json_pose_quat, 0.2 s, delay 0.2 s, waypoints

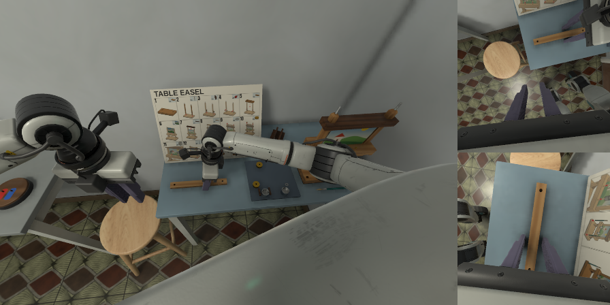R 473 -70 735, 7 19 -98, 95 -31 0, 41. L 401 130 927, 0 0 -100, -38 -92 0, 30. Base. Head -23 53. Camera 139 -29 1352, 56 -24 -80, -39 -92 0
{"right": {"position": [0.473, -0.070, 0.735], "rotation": [0.060, -0.806, -0.583, -0.084], "gripper": 0.041}, "left": {"position": [0.401, 0.130, 0.927], "rotation": [0.001, -0.981, 0.195, 0.000], "gripper": 0.030}, "base": [0.000, 0.000, 0.000], "head": [-0.400, 0.920]}

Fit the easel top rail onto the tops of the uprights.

{"right": {"position": [0.473, -0.071, 0.735], "rotation": [0.062, -0.806, -0.582, -0.088], "gripper": 0.001}, "left": {"rotation": [0.000, -0.981, 0.195, -0.002]}, "base": [0.000, 0.000, 0.001]}
